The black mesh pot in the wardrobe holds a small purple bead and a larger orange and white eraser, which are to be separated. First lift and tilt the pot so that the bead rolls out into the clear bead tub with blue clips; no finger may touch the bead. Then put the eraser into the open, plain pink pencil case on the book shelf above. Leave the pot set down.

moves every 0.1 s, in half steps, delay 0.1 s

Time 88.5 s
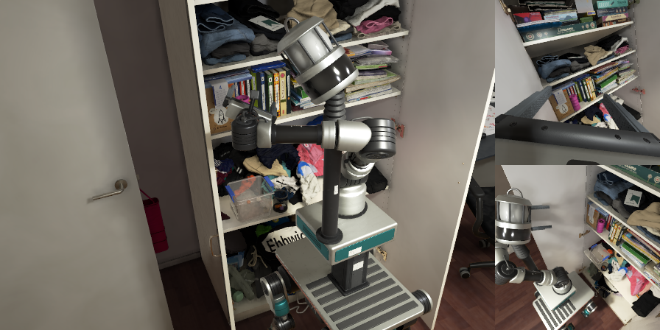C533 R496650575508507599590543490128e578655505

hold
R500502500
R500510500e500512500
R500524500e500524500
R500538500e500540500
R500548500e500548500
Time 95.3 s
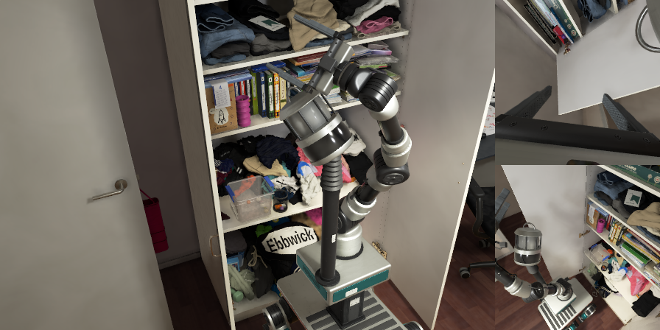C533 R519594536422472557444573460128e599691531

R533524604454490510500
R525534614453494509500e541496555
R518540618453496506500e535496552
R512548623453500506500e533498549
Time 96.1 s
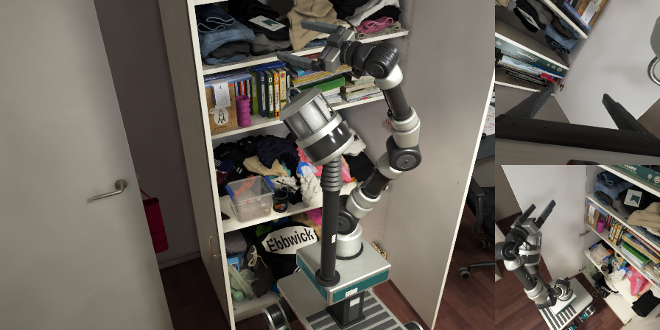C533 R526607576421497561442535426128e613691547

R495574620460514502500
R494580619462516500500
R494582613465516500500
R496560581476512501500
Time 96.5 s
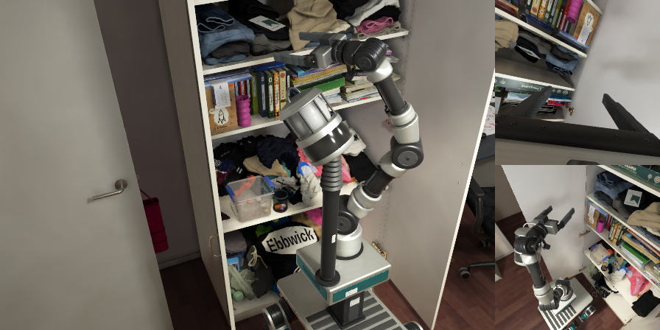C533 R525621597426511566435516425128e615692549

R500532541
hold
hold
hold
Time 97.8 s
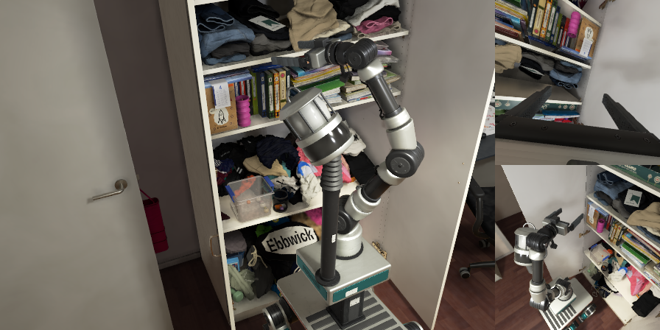C533 R525626605429517568433509427128e611693538

Re462504457
R500502503e460504461
R500514517494504500500
R499532540489508500500
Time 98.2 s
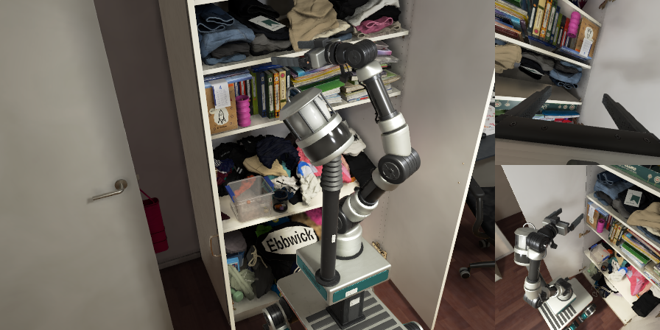C533 R525627605429518568432509427128e603693529

R495560568480512497500
R495586588475514497500
R493602595473514495500
R496610595473516495500
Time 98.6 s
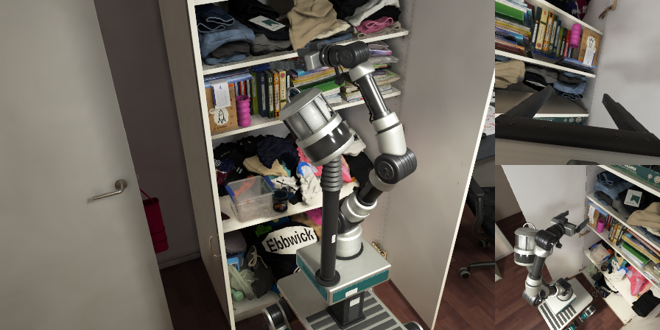C533 R524640619435528570427501432128e601693529

R496614589476516495500
R495618585478516494500
R495622579479514492500
R497624575479512490500
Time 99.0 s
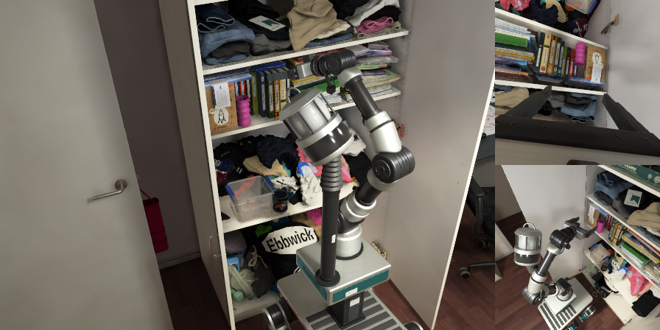C533 R523660634442540571421494439128e599692529

R495626571480512491500
R497628566482512490500
R497630564483512488500
R498630559483510488500
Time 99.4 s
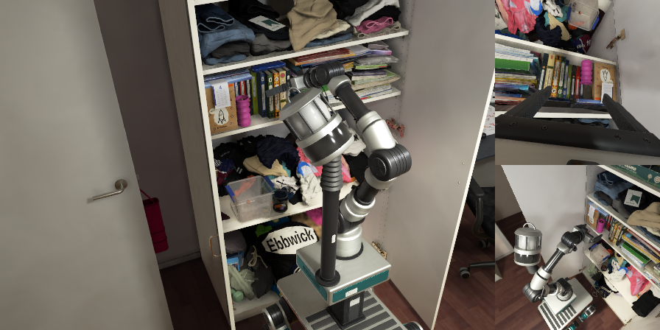C533 R522679644449550570417493445128e597691530

R499630557486508488500
R499632554486508488500
R500634552488508487500
R500634550488508487500
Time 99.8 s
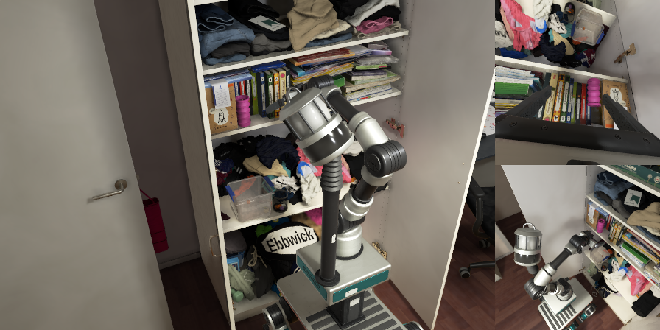C533 R522705655457560568414494450128e593688534

R500634547489506488500
R502634545489506488500
R502636542489506488500
R503636541490504487500
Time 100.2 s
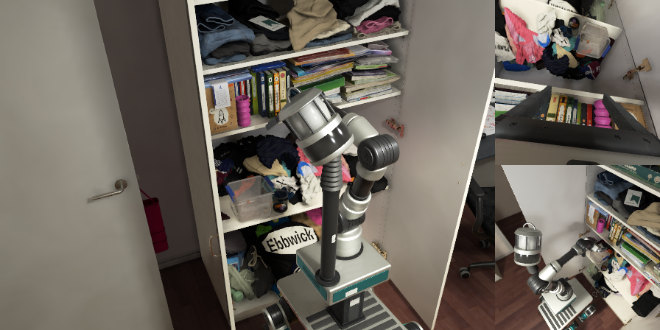C533 R522728664464567565411497454128e588685540

R503636538492504488500
R508636537492502488500
R508638534492502488500
R508638531495500489500
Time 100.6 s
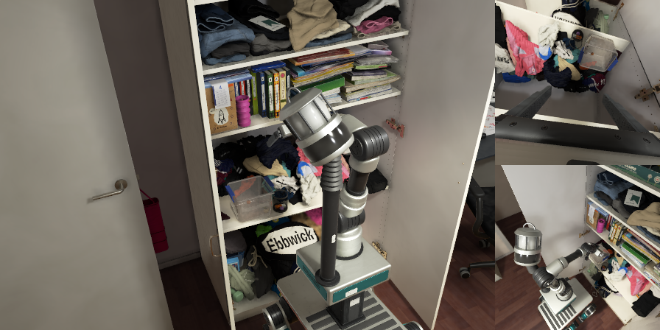C533 R523752670470573561411501455128e582682549

R508638528495500489500
R508638526495498489500
R511638523495498491500
R511638520496496493500
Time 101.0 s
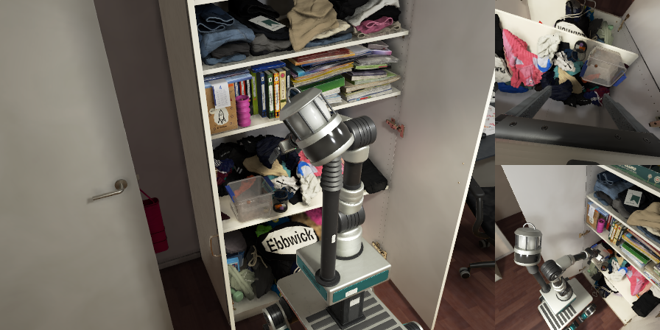C533 R524773675474576559411505454128e577680559

R511638517496496493500
R512638516496496493500
R512638513496494496500
R514636509497494500500e476524625
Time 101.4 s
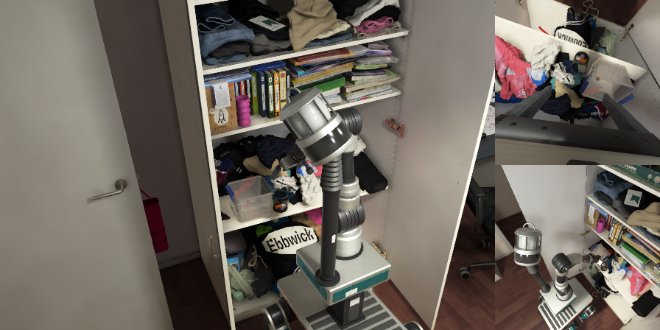C533 R526797678476579556413508452128e569680576

R513636505496494504500e488534635
R510634502496496507500e494546638
R510624499496496507500e497552630
R509608497497498508500e500556613
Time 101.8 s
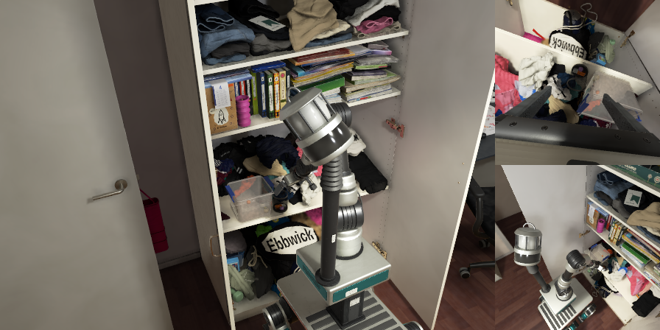C533 R528823679472580553414504449128e565688605

R509580497e503546588
R506558497500500506500e504536562
R504530499
R501514499
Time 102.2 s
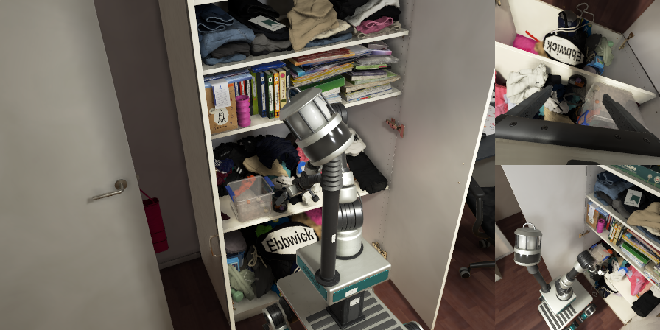C533 R529835678469579553414501448128e566695617

hold
hold
R498502504501502501460
R494504508503502503500
R491508517506504506500
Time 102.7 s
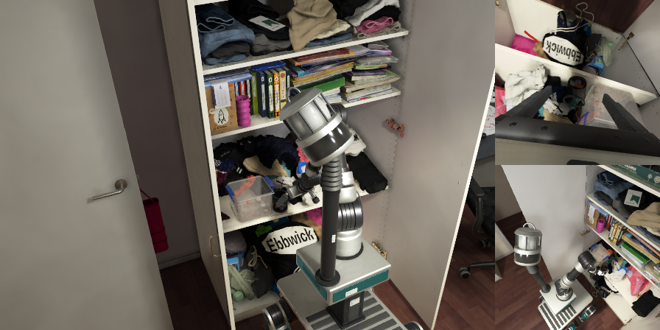C533 R529835678469579553414501449122e566695618

R487510524508506509500
R484516532511508512500
R481518538515508513500
R479522539514508512500
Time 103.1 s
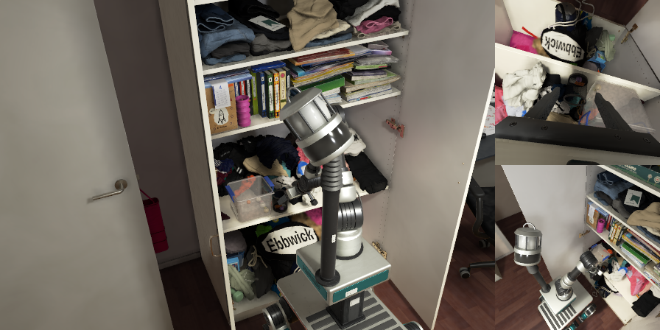C533 R527838683467574558412498452088e564701624

R481524538512508510500
R481524538510506507500
R482526536508504506500
R481528535
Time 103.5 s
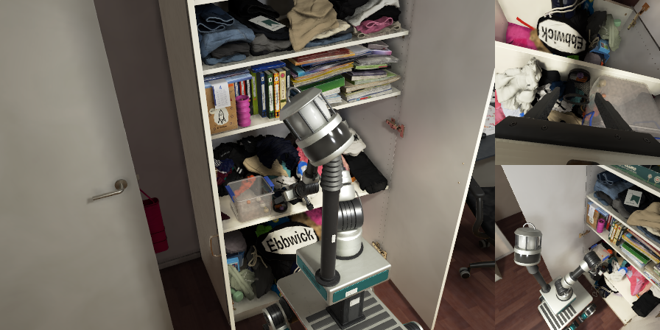C533 R524841689465568564411497455088e562706630

R481530532
R481532532
R481530532
R484528529
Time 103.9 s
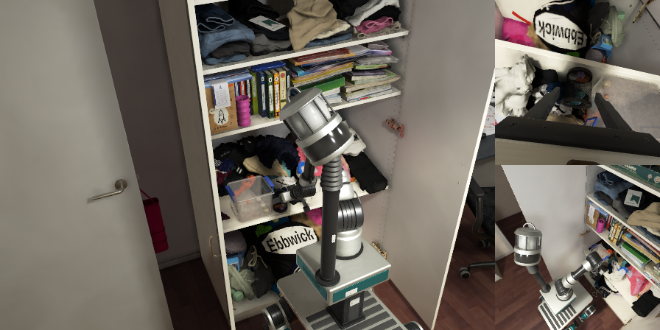C533 R520846694465566566410496456088e560713636

R485524525
R488518519
R491512514
hold
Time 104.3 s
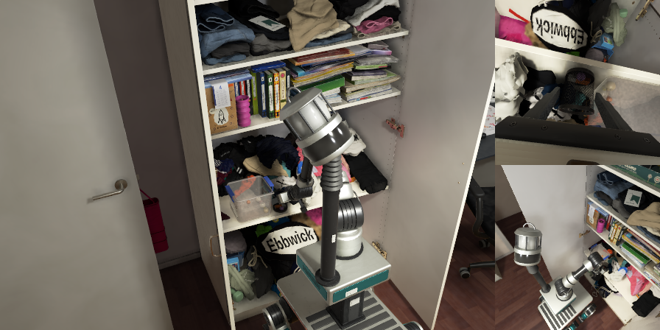C533 R517851699465566566410496456088e558718639

hold
hold
hold
R500502500499502501497
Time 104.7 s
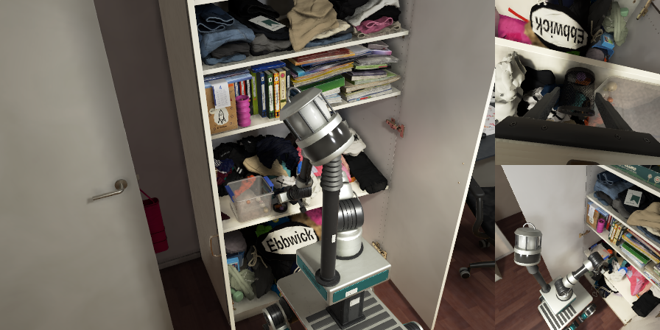C533 R517851700465566566410497456088e558718640

hold
R501502501499502499497
hold
R499500501500500500497
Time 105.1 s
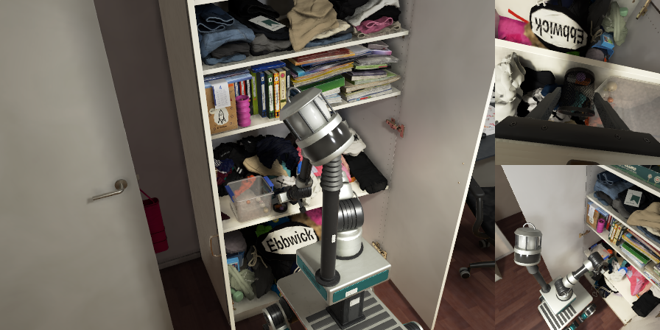C533 R517852700466567566410496457082e557718639

R500500500
R500500500500500500497
hold
R500500500500500500497
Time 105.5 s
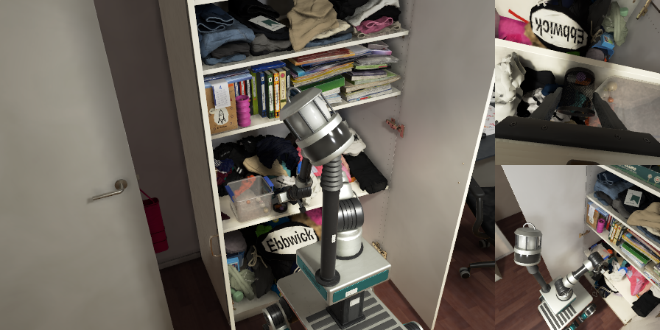C533 R517851700465567566410496457076e558718640

hold
R500500500500500500497
hold
hold
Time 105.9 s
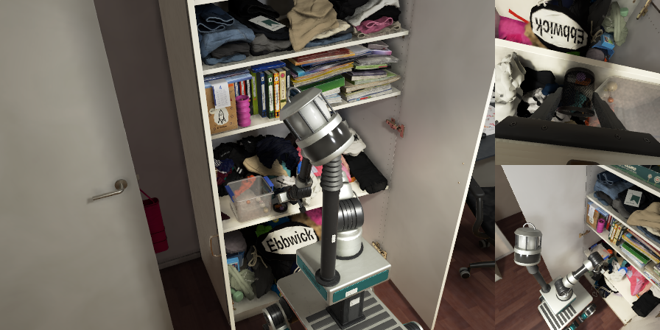C533 R517851700466567566410496457074e557718640

R503496497
R507492496
R513484490
R520474486
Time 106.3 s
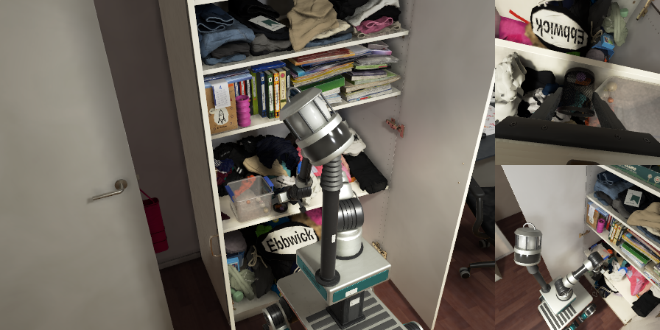C533 R518851700466567566410496457073e558718639

R527456479499502501500
R532438473496504504500
R535418464490512510500
R535404461487518515500
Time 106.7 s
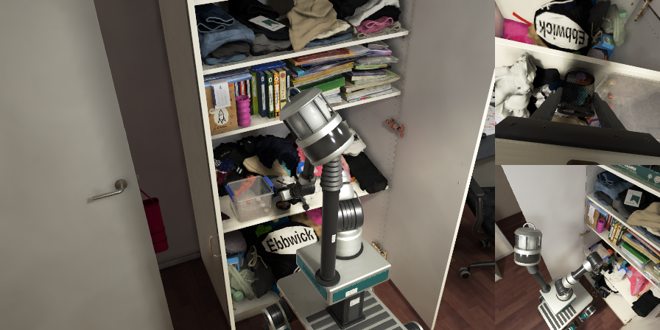C533 R522843696466567565409495458073e563708632

R531394457483526519500
R525392457478530523500
R515404461474534525500
R504420469471536528500
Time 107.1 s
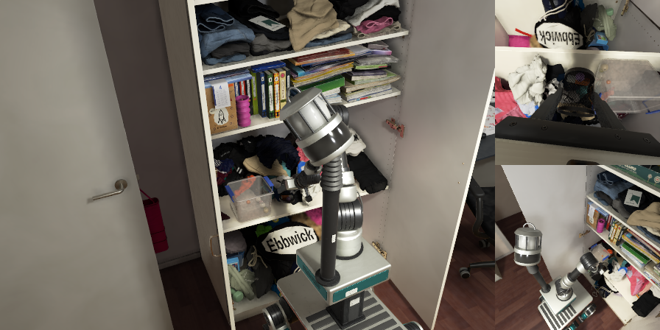C533 R527827690467570564406482471073e569695618

R489442477470538529500
R479454484471538530500
R473462487471540530500
R469464488471540530500
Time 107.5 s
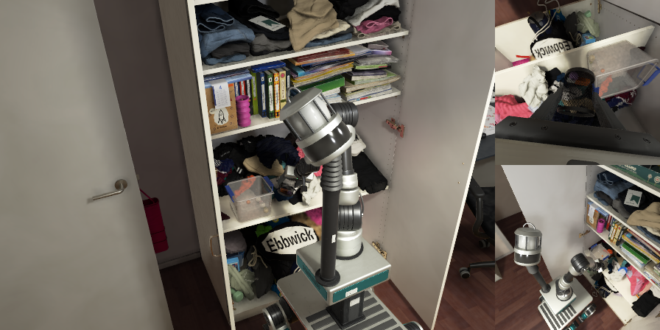C533 R527815685469575558407463497073e573687603

R466466488468540530500
R461470490469540532500
R454476492469538532500
R445482494471538530500
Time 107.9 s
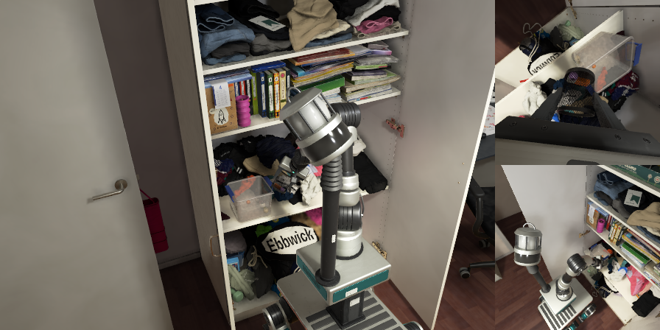C533 R521809683468580551418450527073e573685598

R436490497470538529500
R426496498470540529500
R418502501469540532500
R411508502469540532500
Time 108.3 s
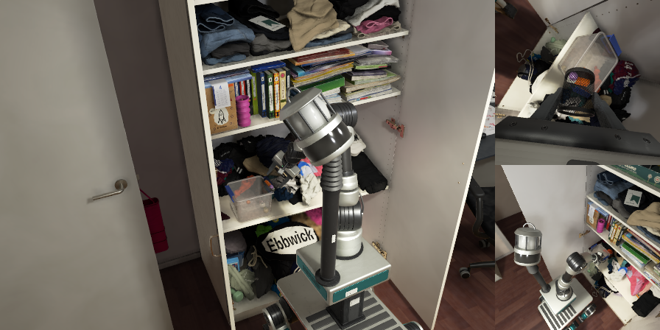C533 R509807682465583544440444558073e567686600

R408512505471540530500
R405514505471540530500
R402512505471540530500
R402510507471540530500
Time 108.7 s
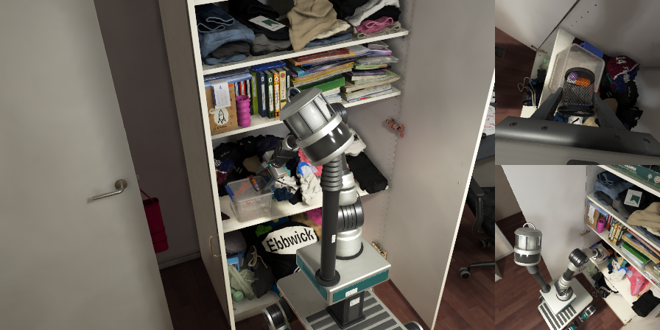C533 R493809682459583538467448579073e560689606

R402508510471540530500
R402506513471538530500
R410502516472536529500
R419500516475532526500
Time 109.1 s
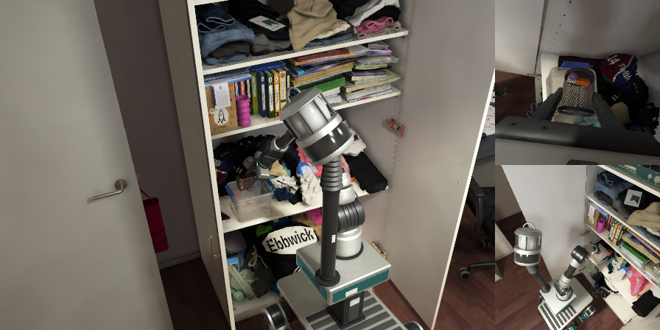C533 R476811684453582534496460592073e552694611

R439498511483524519500
R459498509490516512500
R480498505496508507500
hold
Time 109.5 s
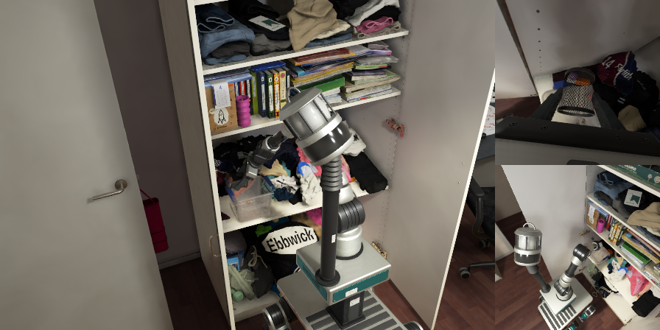C533 R466811686449580532513471595073e547697614

hold
hold
R500500500500500500500
hold
hold
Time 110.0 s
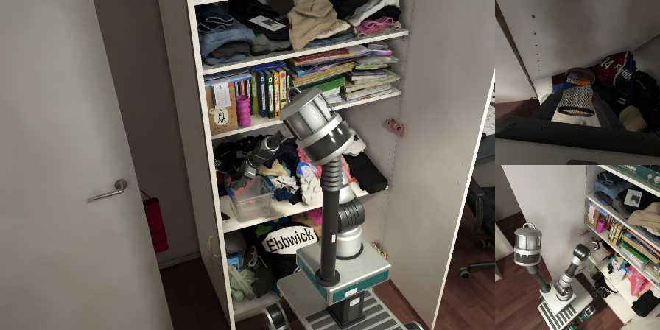C533 R466811686448579532514471595073e548697614

R498500504500500503500
R496500507501500504500
R493504515501500510500
R490506521502500514500
R487506527502500520500
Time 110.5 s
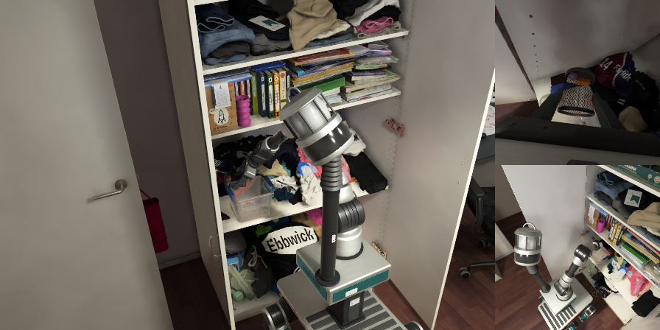C533 R465811688446578532515471595073e552699619

R487502527502500526500
R491498520504500527500
R500494514503500530500
R503490506503500530500
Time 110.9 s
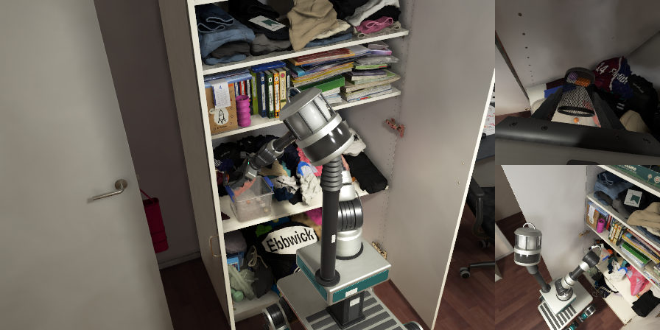C533 R463812692436569534520472594073e570709634

R504486504503500530500
R503488500504500527500
R503488500505500523500
R503492497504500518500
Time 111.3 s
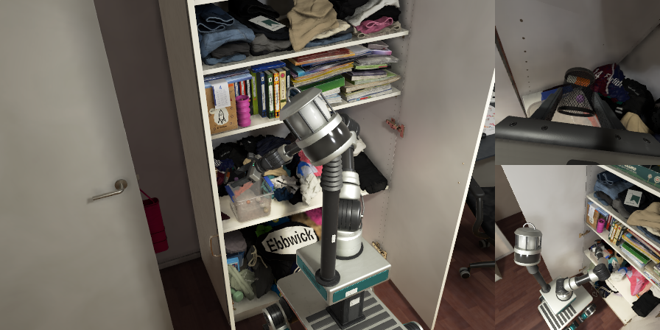C533 R464810692426557535524474593073e589726644

R501492499
R501496499501498507500
R500498500
hold
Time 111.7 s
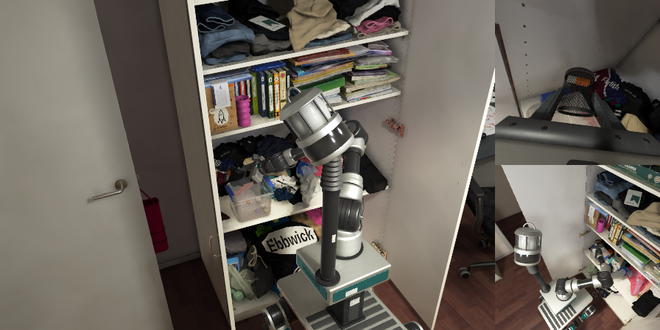C533 R464809692422551536526474593073e595732646

hold
hold
hold
hold
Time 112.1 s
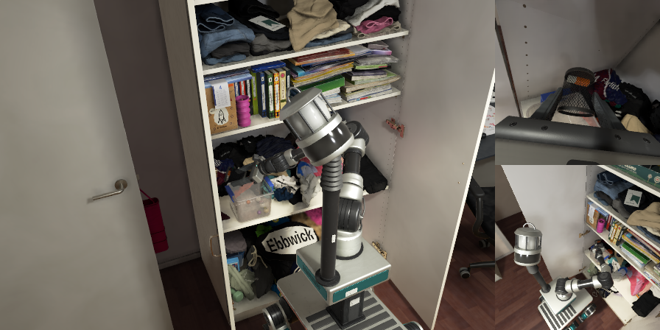C533 R464809692422551536526474593073e595733646

hold
hold
hold
hold
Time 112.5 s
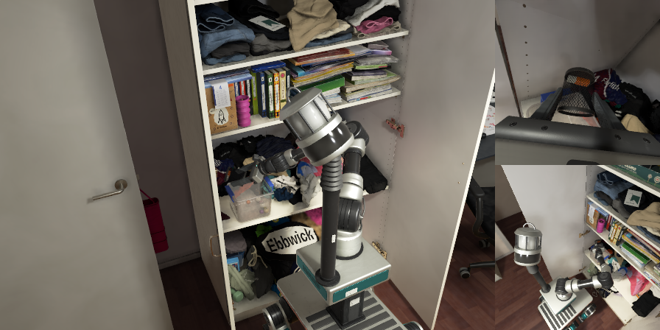C533 R464809692422551536526474593073e595733646

R504500496500498494500
R510502490502496490500
R520502481505492479500
R532504473506490469500
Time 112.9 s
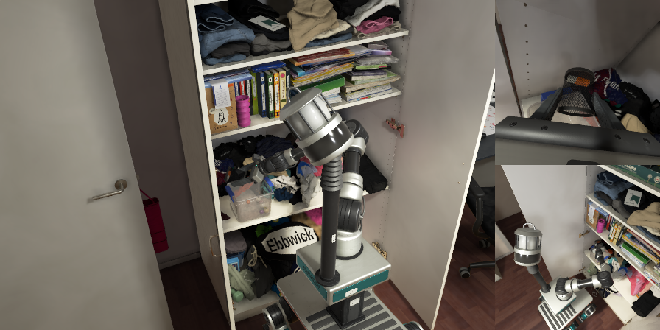C533 R465809691423554535523473593073e593727644

R543500464511486459500
R553500460513482452500
R562498463517480451500
R564492469518478452500
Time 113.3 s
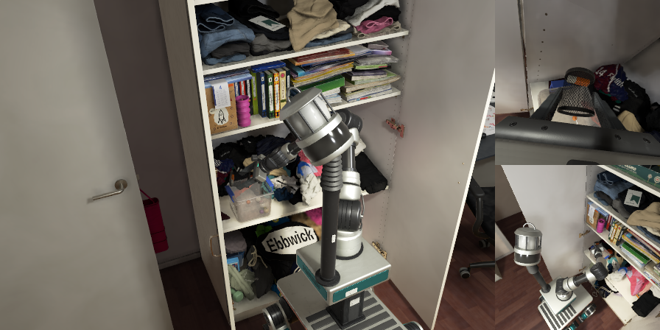C533 R473810685435569532507463593073e577703628

R571490476522474457500
R574488485525470460500
R579492491528468463500
R581492495529466467500
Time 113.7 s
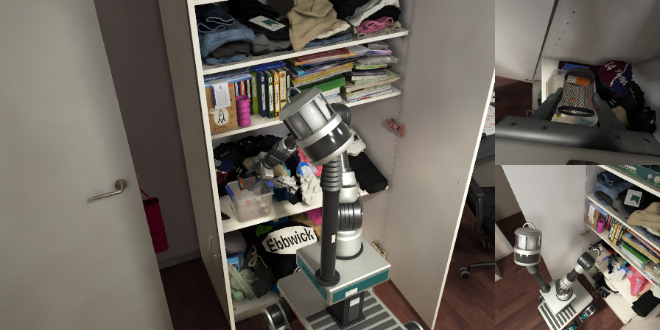C533 R485809682448579533482452586073e567691611

R582492496531464468500
R583490501531462468500
R581490501531462468500
R578492501531462468500
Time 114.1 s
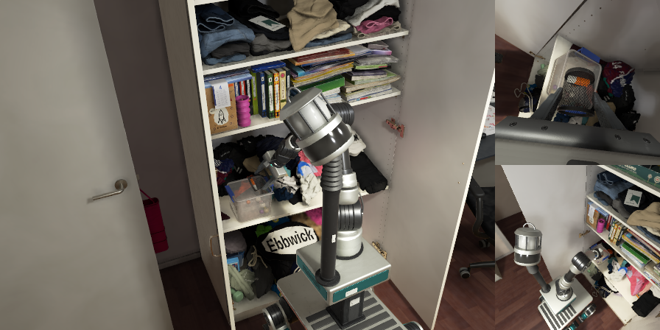C533 R497807681455581538458444571073e570688606

R576496502532462470500
R572500503532462470500
R566506506532464470500
R562512507532464470500
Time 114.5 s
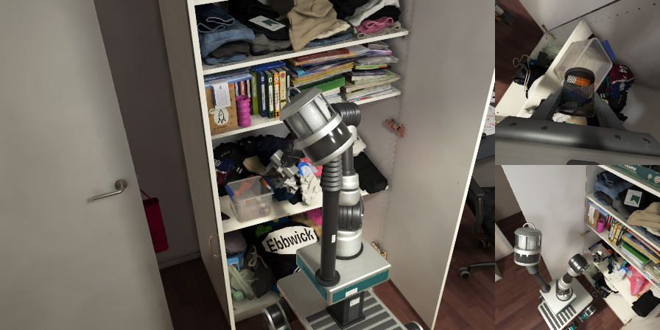C533 R510806682461581543433442548073e574686600

R556518510532464470500
R553524513531464468500
R543530514531464468500
R539536515531462468500
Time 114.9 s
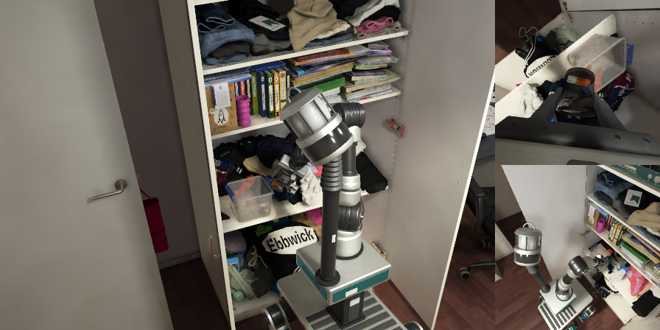C533 R521809684466578552414451517073e577686601

R538540517532462470500
R535544516530464471500
R529552519530464471500
R519562523529466470500
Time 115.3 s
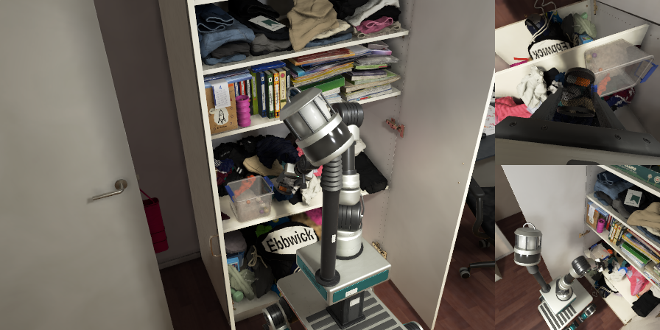C533 R527816686467575558407465492073e577688606

R503580530529468472500
R488594534526470475500
R479606536523474478500
R476608536519478479500
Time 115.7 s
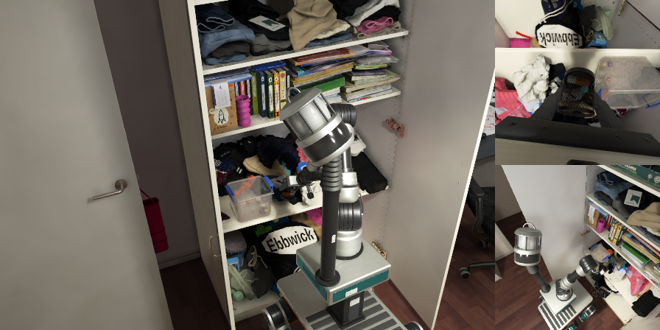C533 R528828691466570563407484468073e574697620

R478600532513484488500
R482586525507492493500
R490562518
R493540510
